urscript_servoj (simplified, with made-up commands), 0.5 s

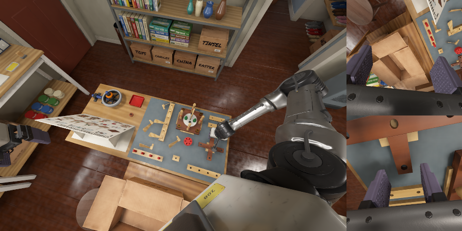R joints 52 72 -123 127 25 -51 -45, 180 -347 70, 1 0 -100, 77 63 1, 50. L joints 104 57 -91 111 101 -98 55, 475 287 502, 0 0 -100, 0 -100 0, 94. Torso joints 670. Base. Head -35 68. Camera 207 -33 834, 31 -22 -93, -57 -82 0
right: servoj([0.9042, 1.2539, -2.1509, 2.2157, 0.4344, -0.8988, -0.7852])
right: rq_move(121)
left: servoj([1.8199, 0.9932, -1.5817, 1.9325, 1.7693, -1.7064, 0.9527])
left: rq_move(0)
set_torso([0.670])
set_base([0.000, 0.000, 0.0000])
set_head([-0.6106, 1.1852])

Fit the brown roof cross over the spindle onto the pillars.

right: servoj([0.8421, 1.1843, -2.1409, 2.1132, 0.3955, -0.8494, -0.7408])
set_base([0.000, 0.000, 0.0001])
